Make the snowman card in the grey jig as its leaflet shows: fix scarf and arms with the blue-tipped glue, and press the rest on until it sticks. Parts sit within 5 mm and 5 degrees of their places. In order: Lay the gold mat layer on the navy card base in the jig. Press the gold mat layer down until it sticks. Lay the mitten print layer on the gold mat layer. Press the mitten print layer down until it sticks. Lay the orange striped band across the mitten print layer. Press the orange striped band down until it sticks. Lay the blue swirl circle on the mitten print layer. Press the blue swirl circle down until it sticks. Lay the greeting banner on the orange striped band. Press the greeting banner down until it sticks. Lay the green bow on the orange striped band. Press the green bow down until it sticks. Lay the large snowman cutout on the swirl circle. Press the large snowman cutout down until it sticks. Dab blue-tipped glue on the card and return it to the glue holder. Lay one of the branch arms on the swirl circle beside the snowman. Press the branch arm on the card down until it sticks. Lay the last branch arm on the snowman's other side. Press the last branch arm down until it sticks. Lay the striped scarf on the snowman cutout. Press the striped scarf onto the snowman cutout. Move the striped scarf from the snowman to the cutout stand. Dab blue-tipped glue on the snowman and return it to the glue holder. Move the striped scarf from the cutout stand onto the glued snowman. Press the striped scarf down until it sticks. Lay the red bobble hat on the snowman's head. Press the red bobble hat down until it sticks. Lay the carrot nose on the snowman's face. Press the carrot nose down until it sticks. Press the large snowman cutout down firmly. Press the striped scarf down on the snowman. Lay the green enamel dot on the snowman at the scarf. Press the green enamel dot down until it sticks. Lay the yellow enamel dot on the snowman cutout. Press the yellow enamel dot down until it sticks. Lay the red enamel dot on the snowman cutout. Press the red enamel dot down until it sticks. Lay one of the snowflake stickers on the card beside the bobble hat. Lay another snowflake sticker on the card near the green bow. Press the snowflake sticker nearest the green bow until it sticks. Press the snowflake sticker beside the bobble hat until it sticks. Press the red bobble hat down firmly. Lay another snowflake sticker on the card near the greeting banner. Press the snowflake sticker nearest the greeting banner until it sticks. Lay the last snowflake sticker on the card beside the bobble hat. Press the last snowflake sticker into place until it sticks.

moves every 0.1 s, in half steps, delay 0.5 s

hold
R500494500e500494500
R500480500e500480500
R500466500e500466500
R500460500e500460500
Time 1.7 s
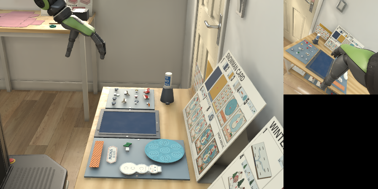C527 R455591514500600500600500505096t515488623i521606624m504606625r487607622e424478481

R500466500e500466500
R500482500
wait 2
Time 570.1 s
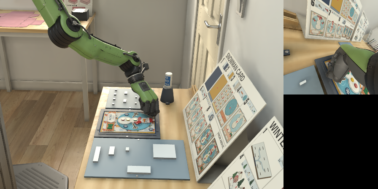C527 R512656523502600495561495421003t518533606i518559608m507543568r490541560e440571513

R500496500r500500502
R499490502499500497500
R497486503502496496500
R492486503504492495500m499500501
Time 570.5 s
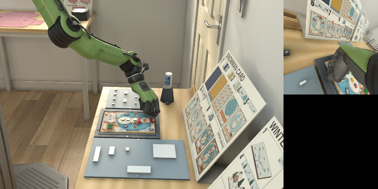C527 R512656523502600495561495421009t518529606i518564608m507543570r490540562e440571513

R490488504505490493500
R487490505508490492500
R486492507509488493500
R486494507509488495500
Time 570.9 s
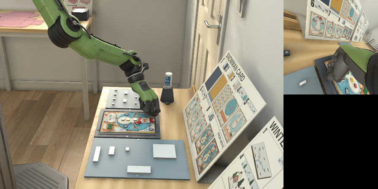C527 R512655523503600495561494421010t518529606i518565608m507543573r490540566e440571512

R491496507505492498500
R497498503503496499500
hold
hold
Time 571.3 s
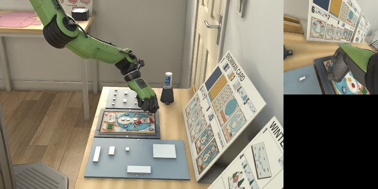C527 R511653524507600499566494425010t518529606i518565608m506543574r490540566e438569506

R499500502500502500500
R500502500500506500500
R503502499501512498500
R505504498501516498500
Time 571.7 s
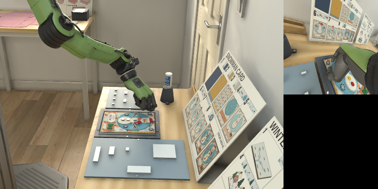C527 R509652525510599503570495429010t518529606i518565608m506543574r490540566e436568501

R508504497501516498500
R508504497501516498500
R506502496501518498500
R506502496500518500500
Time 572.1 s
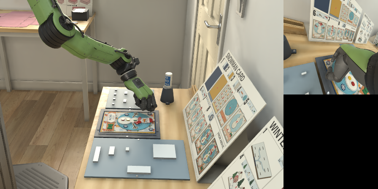C527 R509652525510599503568495427010t518529606i518565608m506543574r490540566e436568502

R506504496500516500500
R505506498499514502500
R505506498497514501500
R504506500496510505500
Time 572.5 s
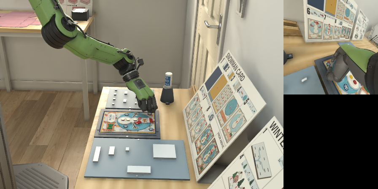C527 R511653525512599503559495420010t518529606i518565608m506543574r490540566e437569505

R503508499495504507500
R500508500497500507500
R500506500498500506500
R500504500498500504500
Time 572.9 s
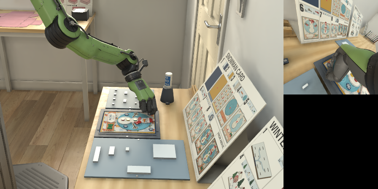C527 R512654524512599501550495413010t518529606i518565608m506543574r490540566e439571509

hold
R500500500499500502500
hold
hold
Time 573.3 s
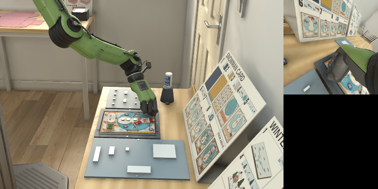C527 R512656524508600498547495412010t518529606i518565608m506543574r490540566e440572514

Rt500504501i501495500
hold
Rt499504500i500495500
Rt500503500i500495500
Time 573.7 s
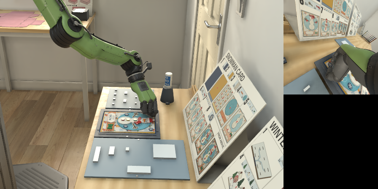C527 R512656524506600497547495412010t518529606i518565608m506543574r490540566e441572515

Ri500499500
Rt500499500i500499499
Rt500500499i500497498m500500499r500500499
Rm501500497r500500497
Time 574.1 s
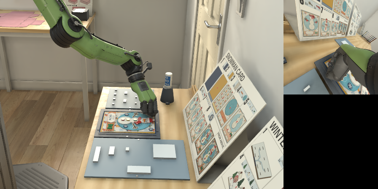C527 R512656524506600497547495412005t518532607i519561608m506543574r490540566e441572516

Rt500501499i501496498
Rm500500497r500500497
Rm500500497r500501498
Rr500501498
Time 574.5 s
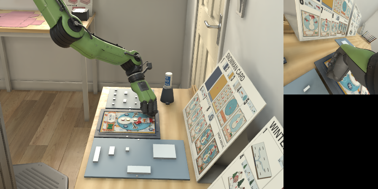C527 R512656524506600497547495412003t518533607i518560608m506543574r490540566e441572516

hold
R500498500500494500500
R500498500499488502500
R501498498498484504500
R502500496498484504500m500501499
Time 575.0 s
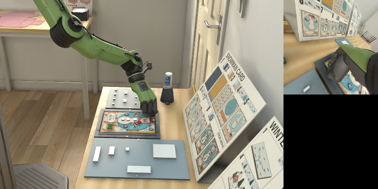C527 R512656524506600497547495412003t518533606i518560608m506543569r490541562e441572516

R502500496498484504500
R502500496498484504500
R501500498499490502500
hold
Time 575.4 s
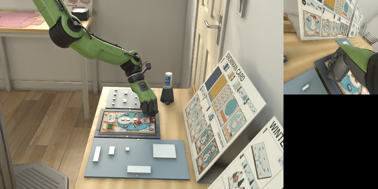C527 R512656523505600497552495415003t518533606i518560608m507543569r490541561e441572514

hold
hold
hold
R501500498
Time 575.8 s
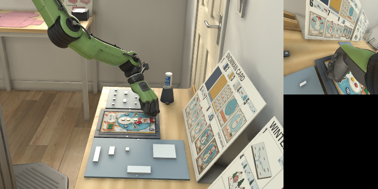C527 R512656523504600496561495421004t518533607i518559608m507544568r490541561e440571512

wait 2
R501500498t500501499i500498499
Rt500501500i500500501
Rt500498500i500502500
Rt500497500i500503500
Rt500496500i500505500
Ri499505500m500500502r500500501
Rm500500503r500499503
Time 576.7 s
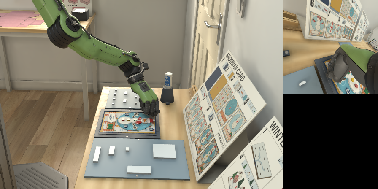C527 R512656523504600496562495421004t518533607i518559608m507544568r490541561e440571512

hold
R497496501500498500500m500500502
R497490501501498498500m500499502r500500502
R496486500502496496500m500499503
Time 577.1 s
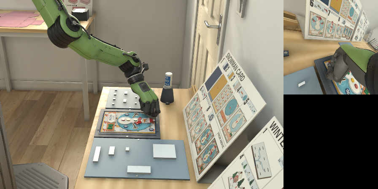C527 R513656522504600496562495421008t518530607i518562608m507544568r490541561e440571512

R494486504504492495500r500500502
R489490506505490493500
R488490508507490494500
R487492510507488494500
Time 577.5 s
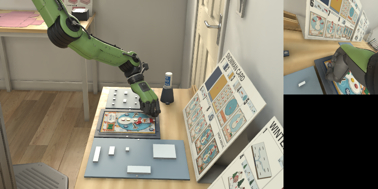C527 R512656523504600496562495422012t518528607i517566608m507544571r490540564e440571512

R487492510509488495500
R489496506506492496500
R494498504503496499500
hold
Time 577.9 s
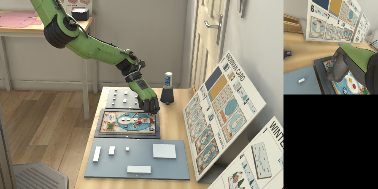C527 R511654523507600498565494425011t518528607i517566608m507543574r490540566e438569506

hold
hold
hold
R503510503499504502500
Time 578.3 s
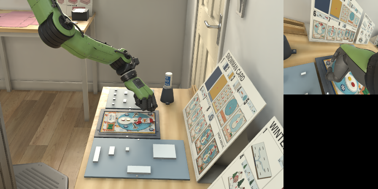C527 R509652525511599504571495429011t518528607i517566608m507543574r490540566e436567501

R508520508498508506500
R509522510498508506500
R506520507498506506500
R501516503498504504500
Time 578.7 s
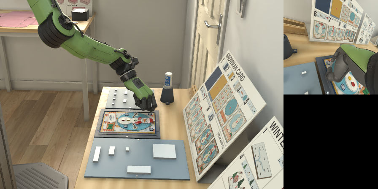C527 R509652525510599504571496430011t518528607i517566608m507543574r490540566e436567501

R500512500
R497510501501502503500
hold
hold
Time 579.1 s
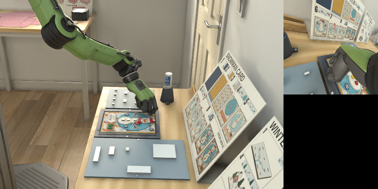C527 R510656527507600503568497427011t518528607i517566608m507543574r490540566e437570506

hold
Ri500501503
hold
Ri499501503
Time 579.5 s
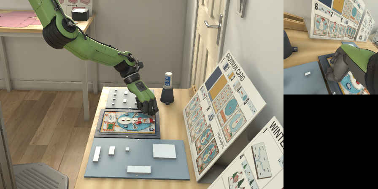C527 R510657527506600502566498425011t518528607i518565606m507543574r490540566e438571509

Ri499501503
Ri499501503
hold
hold
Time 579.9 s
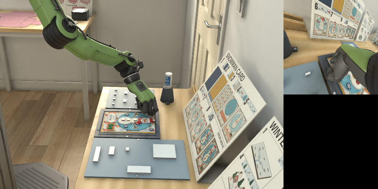C527 R510657527506600502566498425011t518528607i518565606m507543574r490540566e438571509

R498492499498496499500t499492501i498511503
R498472499497490497500t497485505i496523508
R498454499496488494500t496486508i497525509
R491442501494486493500t497489507i499510505
R480432502494480493500t500494503i501499501
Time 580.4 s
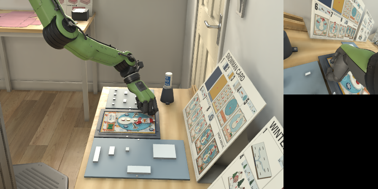C527 R510656527506600502566497425011t518528607i518565607m507543574r490540566e438571509

R472426504492476492500t501497501i501495500
R467428506494472493500
R462434508495472496500
R465448507496474498500
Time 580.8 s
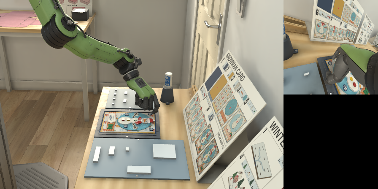C527 R510651527508600501570495429034t515515612i514586615m507543574r490540566e437568504

R469460507498478499500
R482478506
R493492501500496500500
hold
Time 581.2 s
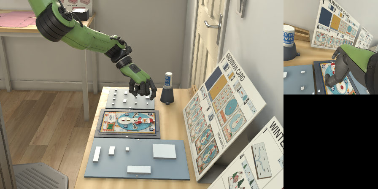C527 R506636527514599498580488441039t515510615i515585617m507543574r490540566e438557490

R500502500
hold
hold
hold
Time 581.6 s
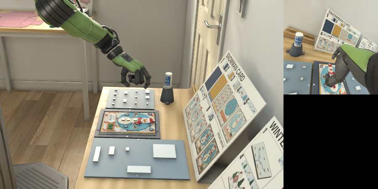C527 R500627528515599498588486454039t515510615i515585617m507543574r490540566e442545483

hold
hold
hold
hold
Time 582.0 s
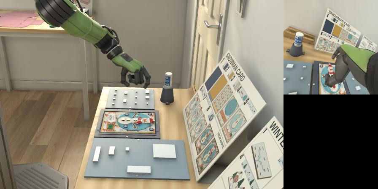C527 R500628528515599498588486454039t515510615i515585617m507543574r490540566e442545483

hold
hold
hold
hold
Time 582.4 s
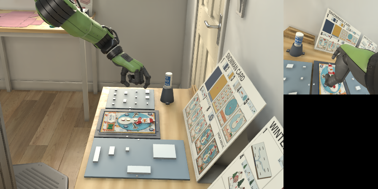C527 R500628528515599498588486454039t515510615i515585617m507543574r490540566e442545483

hold
hold
hold
hold
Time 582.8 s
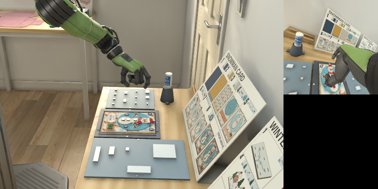C527 R500628528515599498588486454039t515510615i515585617m507543574r490540566e442545483

done
